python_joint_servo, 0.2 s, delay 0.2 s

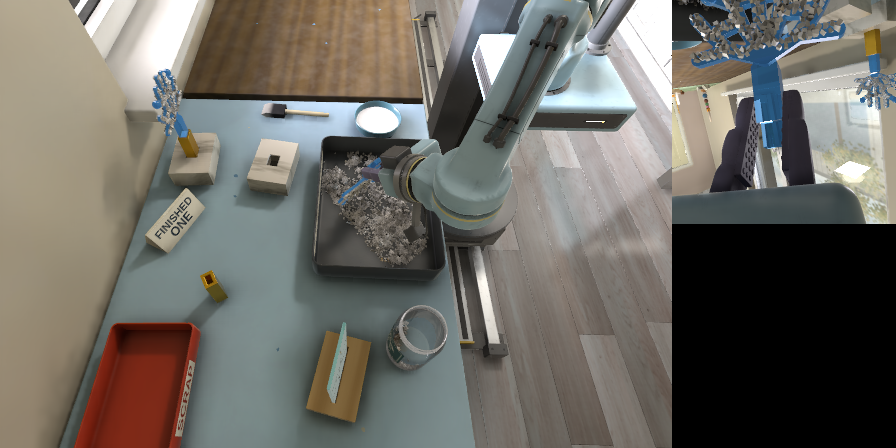R joints 34 53 4 72 -85 100 97, 484 -441 143, -60 -54 -59, 68 -74 -1, 18. Torso joints 485. Base. Camera 865 -497 614, -51 0 -86, -2 100 1
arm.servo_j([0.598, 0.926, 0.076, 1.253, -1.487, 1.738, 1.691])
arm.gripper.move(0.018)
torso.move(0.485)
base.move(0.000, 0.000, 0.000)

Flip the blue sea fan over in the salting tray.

arm.servo_j([0.524, 0.988, 0.010, 1.186, -1.562, 1.825, 1.648])
arm.gripper.move(0.016)
torso.move(0.487)
